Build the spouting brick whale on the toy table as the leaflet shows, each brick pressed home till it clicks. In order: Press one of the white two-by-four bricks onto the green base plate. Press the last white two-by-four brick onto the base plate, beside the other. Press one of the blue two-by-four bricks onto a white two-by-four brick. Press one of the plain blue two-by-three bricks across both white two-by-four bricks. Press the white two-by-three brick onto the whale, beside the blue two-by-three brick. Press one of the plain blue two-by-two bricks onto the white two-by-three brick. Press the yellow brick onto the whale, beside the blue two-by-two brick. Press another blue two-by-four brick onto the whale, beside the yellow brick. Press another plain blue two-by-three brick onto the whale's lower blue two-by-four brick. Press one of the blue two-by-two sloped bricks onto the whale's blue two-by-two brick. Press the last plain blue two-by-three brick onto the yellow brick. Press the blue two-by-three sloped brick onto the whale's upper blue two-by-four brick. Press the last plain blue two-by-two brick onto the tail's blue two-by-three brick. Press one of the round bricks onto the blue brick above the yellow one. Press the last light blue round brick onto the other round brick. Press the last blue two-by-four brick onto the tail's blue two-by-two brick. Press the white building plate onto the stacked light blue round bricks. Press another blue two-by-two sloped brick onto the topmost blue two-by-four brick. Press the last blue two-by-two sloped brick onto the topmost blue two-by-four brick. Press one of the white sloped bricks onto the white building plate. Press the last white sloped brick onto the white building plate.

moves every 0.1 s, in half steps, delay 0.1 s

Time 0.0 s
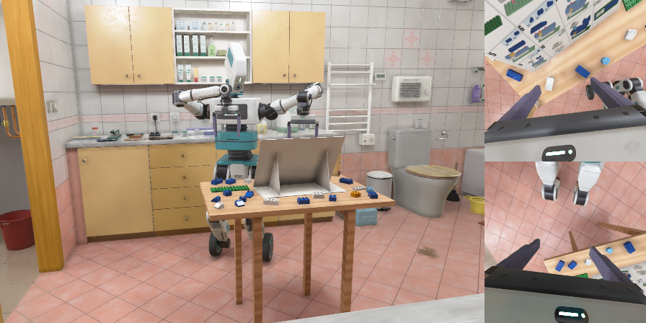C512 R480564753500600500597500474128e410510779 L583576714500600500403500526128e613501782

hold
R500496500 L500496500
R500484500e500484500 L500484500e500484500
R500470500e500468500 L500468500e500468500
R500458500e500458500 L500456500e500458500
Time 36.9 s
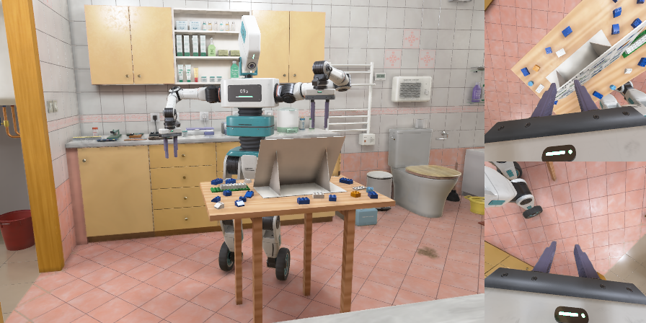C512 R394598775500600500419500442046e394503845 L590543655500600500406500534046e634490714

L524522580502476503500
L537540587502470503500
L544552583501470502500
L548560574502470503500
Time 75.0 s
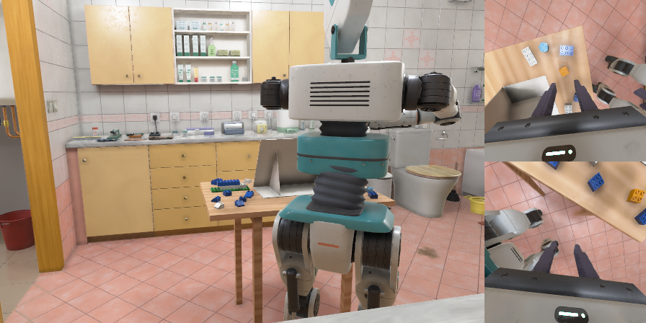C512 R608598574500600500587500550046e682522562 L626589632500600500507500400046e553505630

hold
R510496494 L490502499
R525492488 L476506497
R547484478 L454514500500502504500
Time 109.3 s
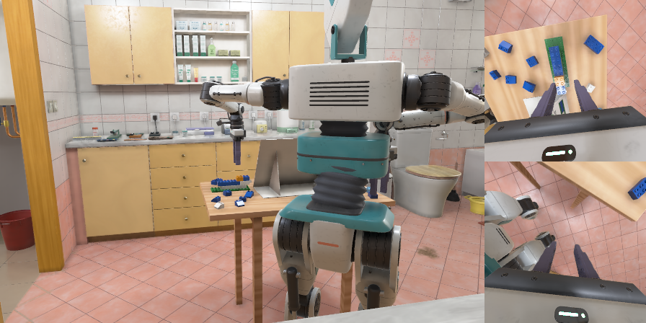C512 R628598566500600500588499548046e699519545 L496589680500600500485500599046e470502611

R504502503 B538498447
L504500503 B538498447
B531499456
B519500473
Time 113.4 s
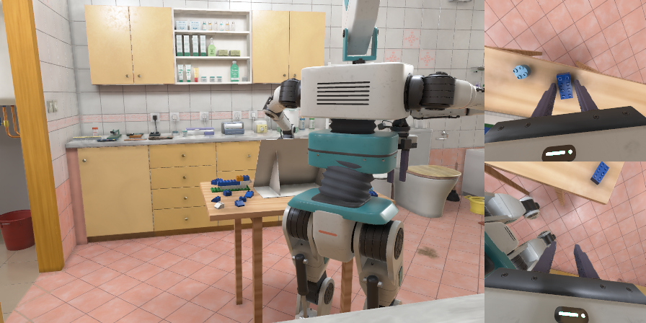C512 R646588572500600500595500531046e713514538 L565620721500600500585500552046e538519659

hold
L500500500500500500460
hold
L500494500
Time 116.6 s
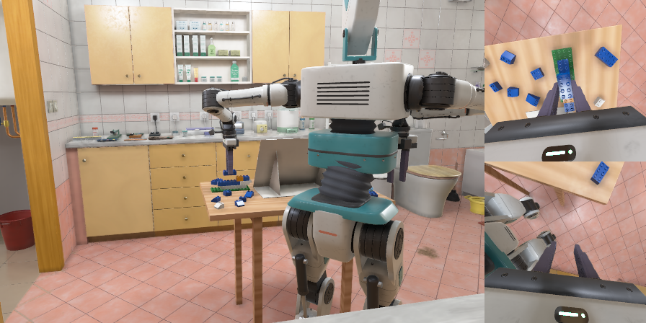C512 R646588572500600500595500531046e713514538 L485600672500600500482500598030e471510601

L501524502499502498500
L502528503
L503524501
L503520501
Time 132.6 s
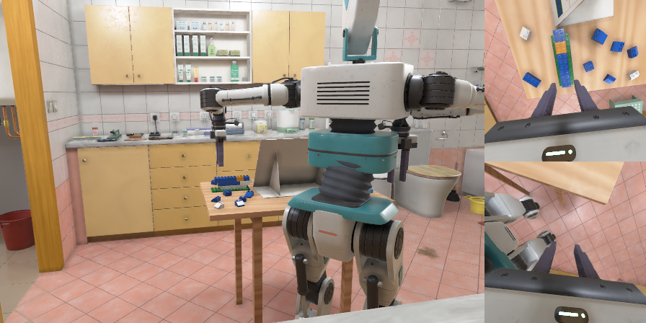C512 R646588572500600500595500531046e713513538 L474589670500600501517501401046e470508595

L500500500
hold
hold
hold
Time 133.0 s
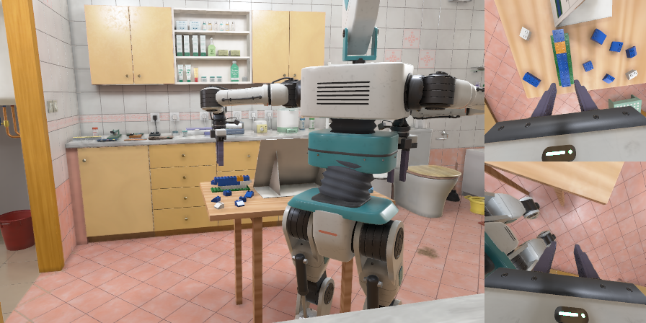C512 R646588572500600500595500531046e713513538 L474588670500600500517500402046e470508596

B496500500
B484500500
B469500500
B456500500
B448500501
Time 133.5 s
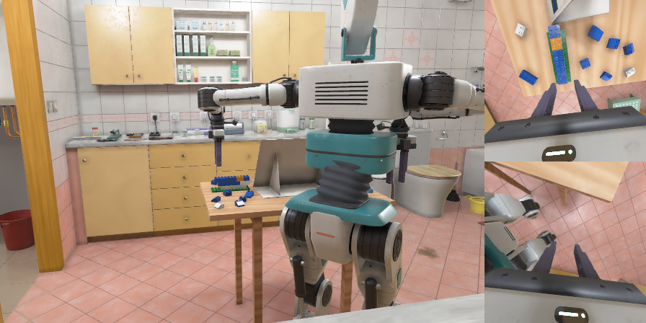C512 R642588567500600500595500531046e709513532 L470588665499600500517500401046e466508591

B447500501
B452500500
B462500500
B477500500
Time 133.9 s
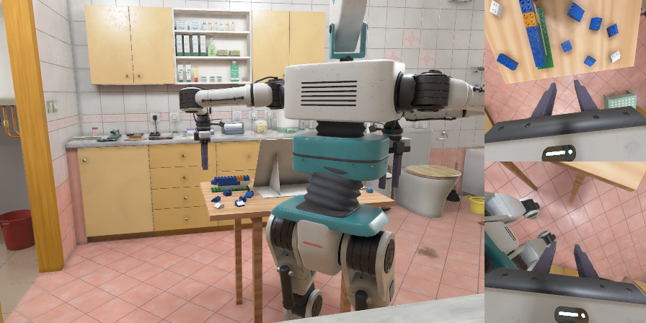C512 R628588549500600500595500531046e695513515 L455588647500600500517500402046e452508573

B492500502
B501500512
B502500528
R498500501 L496500497 B501500544
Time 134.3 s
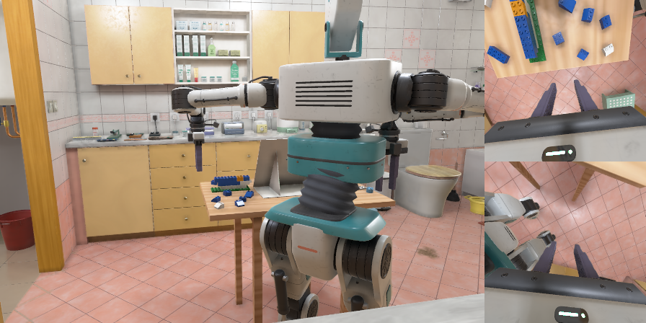C512 R624588545500600500595500532046e691513512 L450588641500600500519500402046e447508566

B500500557
B499500564
L500500500 B499500565
L499500498 B500500561
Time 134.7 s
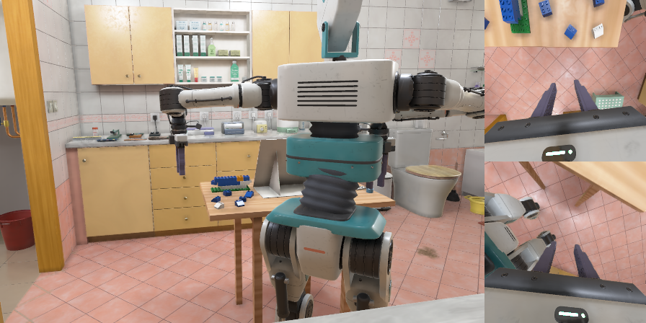C512 R617588555500600500588500547046e689513533 L430588620500600500534500406046e440508547

B500500552
B500500538
L501500502 B500500521
L502500503
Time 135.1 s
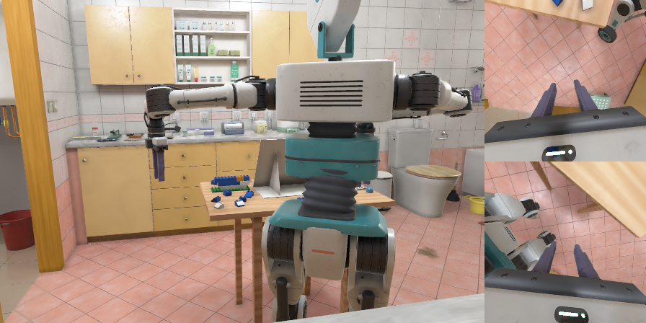C512 R609588562500600500580500561046e683513552 L414588597500600500549500413046e435508526

hold
R502500499
hold
R500500500 L500500500
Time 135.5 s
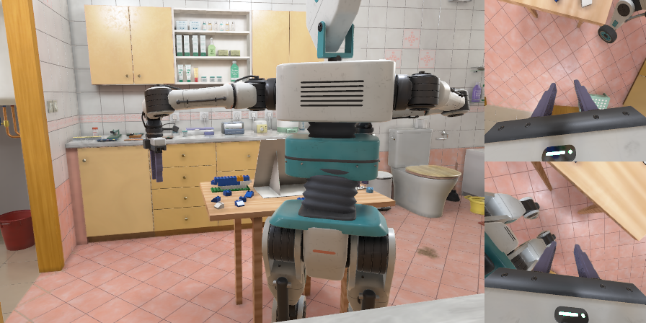C512 R609588563500600500579500561046e683513553 L413588596500600500550500413046e435508525

hold
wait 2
L511500503
L525502509500498500500
L546506518500490500500
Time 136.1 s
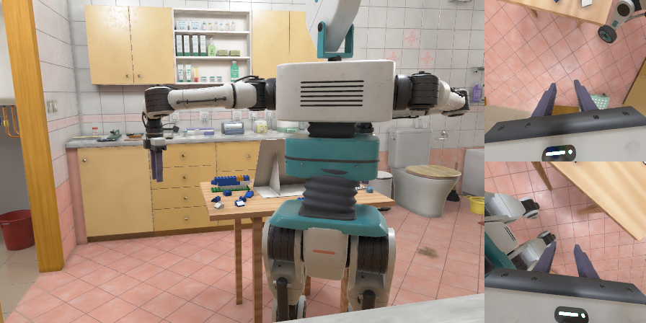C512 R609588563500600500579500561046e683513553 L414588596500600500550500413046e435508525

L566510525500482500500
L584514529500476500500
L595518532500472500500e496506530
L600520536500470500500e495510537
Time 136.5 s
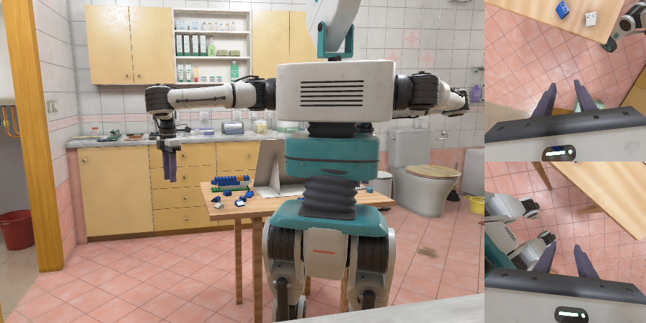C512 R609588563500600500579500561046e683513553 L428590601499600500560500420046e435507528

L600522536501470497500
L600524536501468497500
L599524534500468500500
L600524536500470500500
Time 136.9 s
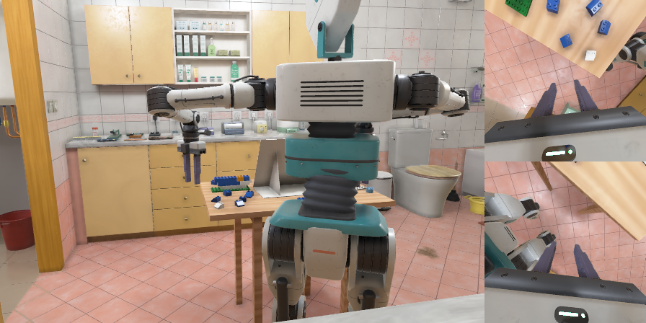C512 R609588563500600500579500561046e683513553 L450595608499600500577500436046e434508538

L600526536501470497500
L599526534501468497500
L599526534502468499500
L599528534502468499500
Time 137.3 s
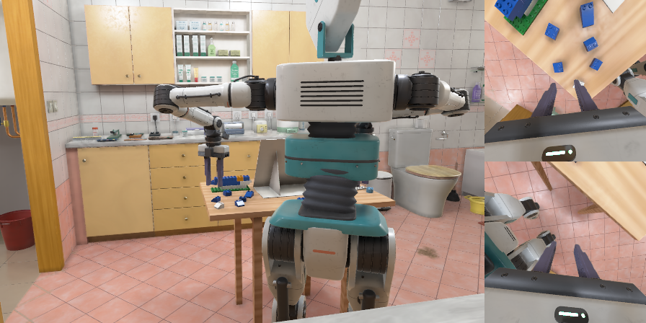C512 R609588563500600500579500561046e683513553 L472601616499600499589500455046e435506557

L596530533501470497500
L584528531499474498500
L569526526500476500500e539500574
L545524516502484499500e530498550
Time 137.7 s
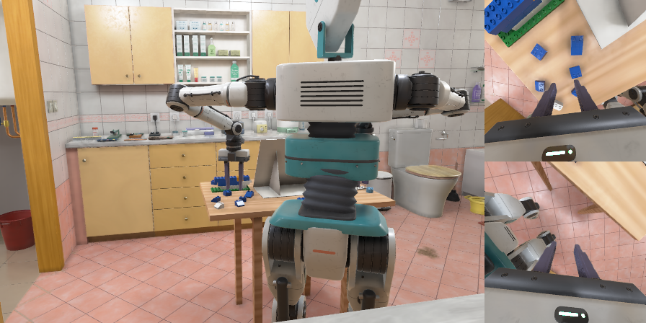C512 R609588563500600500579500561046e683513553 L493607623500600499597500476046e443506578

L523518508502490499500
L508510502
hold
hold
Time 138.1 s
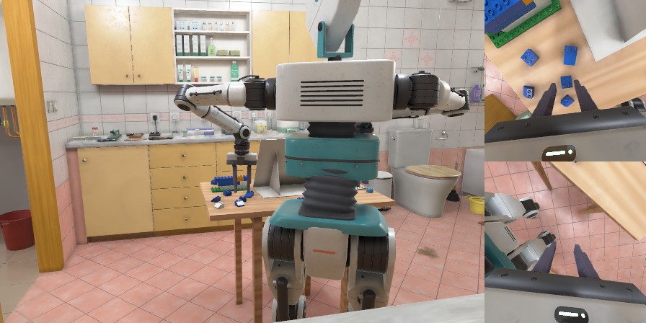C512 R609588563500600500579500561046e683513553 L499611625499600500599501485046e448506586

hold
L500500500
L500502500
L503510498
L505520497
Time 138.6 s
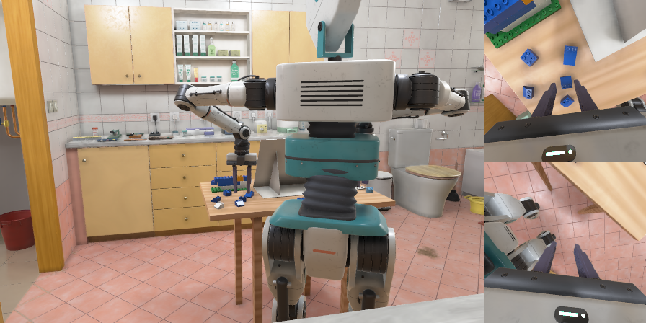C512 R609588563500600500579500561046e683513553 L500612625500600500599500485046e448506585

L503528498
L500530500
L500526500
L500516500502500499460
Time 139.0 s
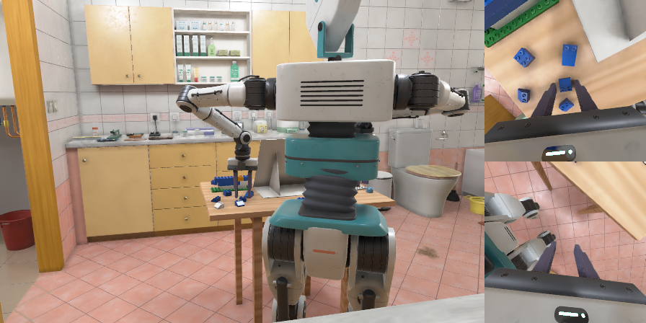C512 R609588563500600500579500561046e683513553 L500618625500600500599500485046e450508588

L500508500502500499460
L500502500500500500460
L500500500500500500460
hold
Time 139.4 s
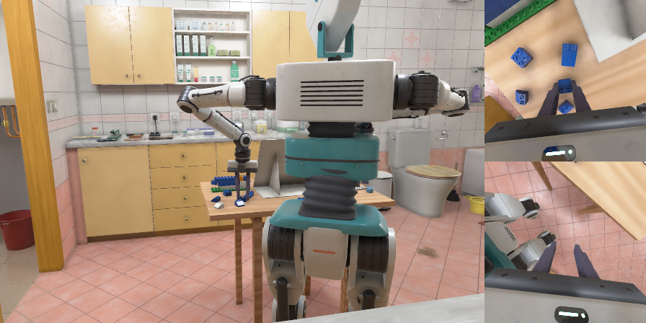C512 R609588563500600500579500561046e683513553 L500619625500600500599500485030e451508588

hold
L500498500
L500488500
L499478503
L496472505
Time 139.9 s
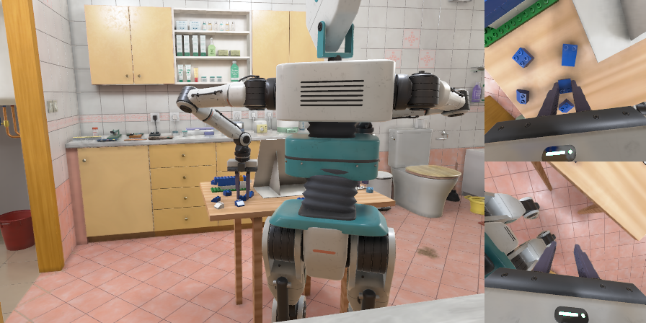C512 R609588563500600500579500561046e683513553 L500618625500600501599500485030e450508588

L490470508498502501500
L479472523498510501500
L467472543500520500500
L463470562500538500500
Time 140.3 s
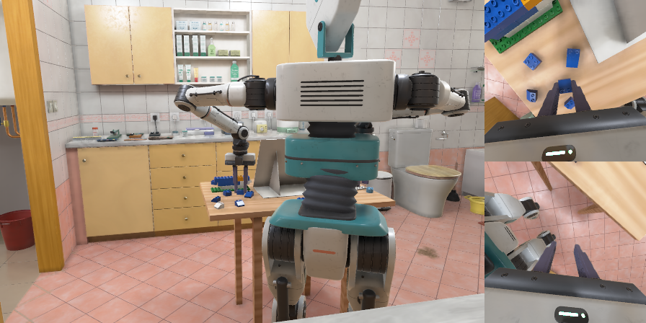C512 R609588563500600500579500561046e683513553 L497611629500600500598500479030e448506586

L465466577500552500500
L474460590500562500500e524486535
L486458599501568502500e537484546
L503458601501568502500e550490557
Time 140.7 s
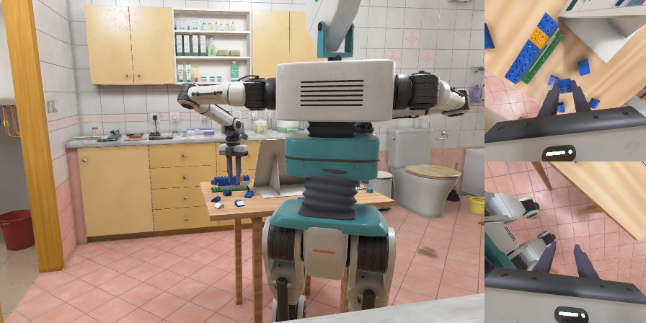C512 R609588563500600500579500561046e683513553 L490603646501600500582499442030e451504589

L521462600501568502500e562494562
L536472594503566501500e569500562
L547484581503560501500e573504558
L548498562501550502500
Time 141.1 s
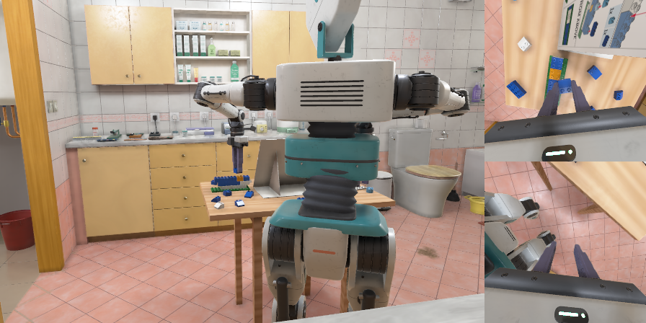C512 R609588563500600500579500561046e683513553 L496596667500600499544499410030e464503602

L541506546501540502500
L527514524502526499500
L513514511502516499500
L505510504
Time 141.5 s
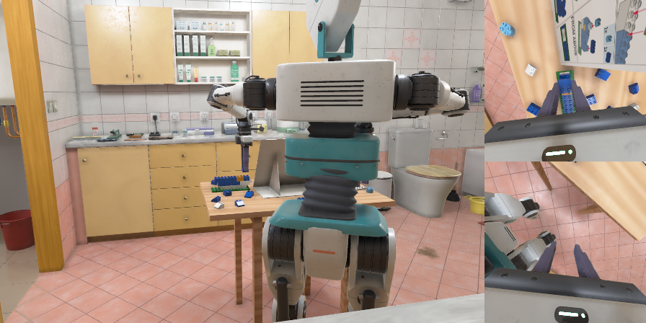C512 R609588563500600500579500561046e683513553 L504598675500600499519499402030e477506610

hold
hold
hold
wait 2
L501510497
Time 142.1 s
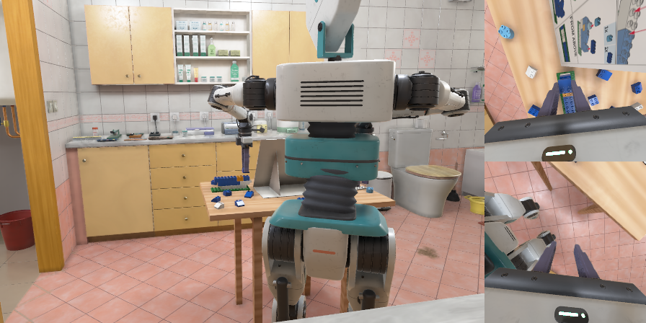C512 R609588563500600500579500561046e683513553 L505598676500600500517500401030e478507610

L501520497
L501522497500502500500
L500516500
L500512500
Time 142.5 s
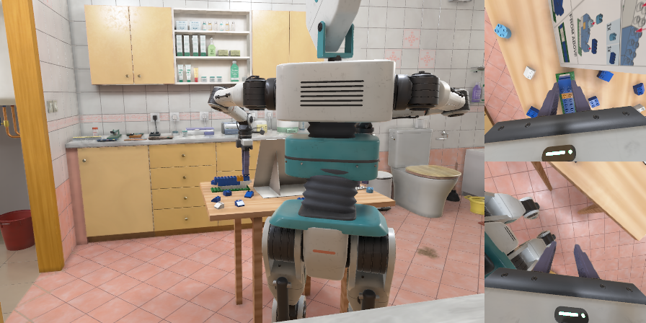C512 R609588563500600500579500561046e683513553 L505602675500600500517500401030e478508610

L499512498
L498516497
L500520496498500501500
hold
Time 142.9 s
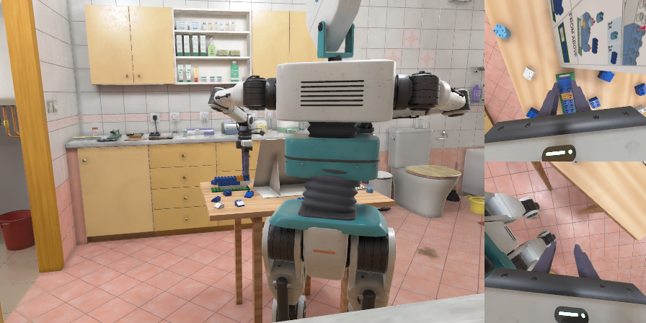C512 R609588563500600500579500561046e683513553 L505602675501600500517500401030e478509610

hold
hold
L499508498
L500496500
L500494500500500500500
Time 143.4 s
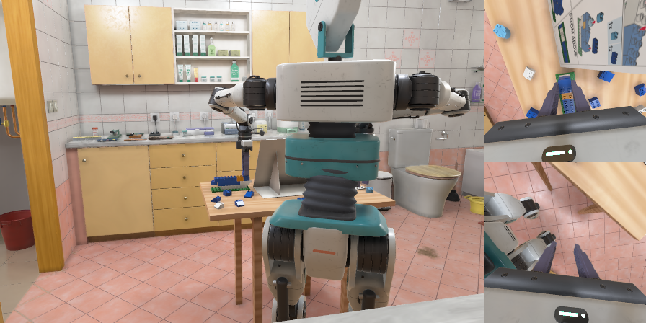C512 R609588563500600500579500561046e683514553 L505602675500600500517500401030e478509610

L502494499
L501502497
L500510500
L500512500
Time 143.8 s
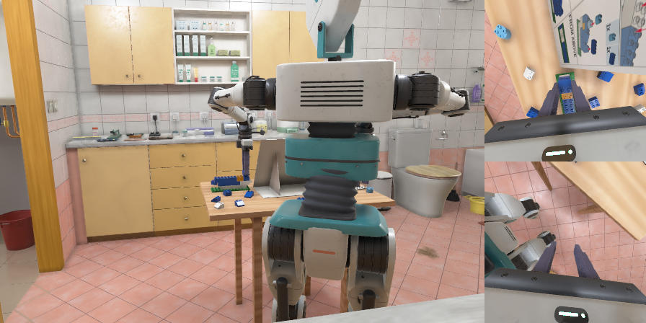C512 R609588563500600500579500561046e683513553 L505602675500600500517500401030e478509610

L499512498
L499514498498500501500
L498518497
hold
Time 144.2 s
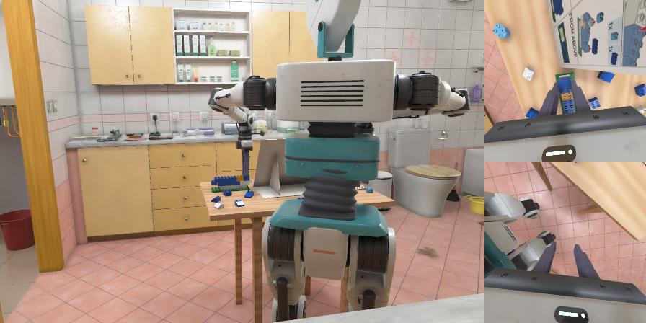C512 R609588562500600500579500561046e683513553 L505603675500600500517500401030e479509610

hold
L498514497
hold
L498512497
L499506498
L500502500500500500516
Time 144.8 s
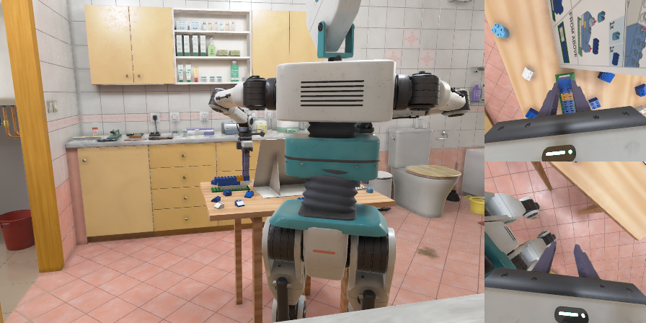C512 R609588563500600500579500561046e683513553 L505603675500600500517500401030e479510610

L500500500
hold
hold
L500498500
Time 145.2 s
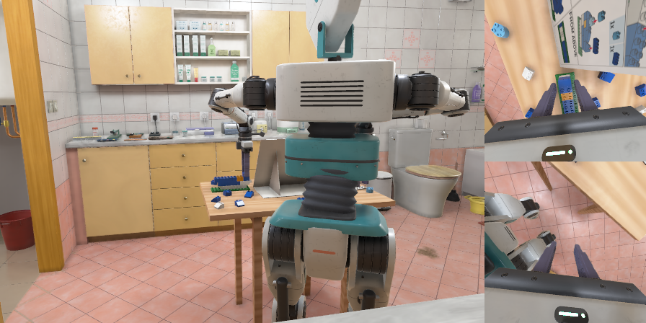C512 R609588563500600500579500561046e683513553 L505604675500600500517500401046e478510610

L500488500
L499476498e496478500
L493472492e485478494
L485474481e468484483
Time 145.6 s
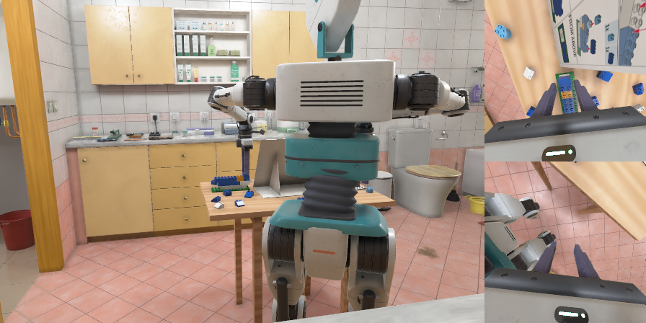C512 R609588563500600500579500561046e683513553 L505600675500600500517500401046e478507610

L471482456e444480469
L460488433
L459494413500502500500
L463498400
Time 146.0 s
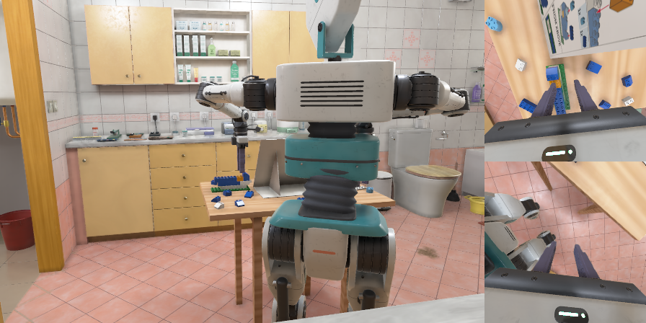C512 R609588563500600500579500561046e683513553 L498596664500600501517501401046e466503603

L475502393497502499500
L489504389
L504508388
L517508390498502501500
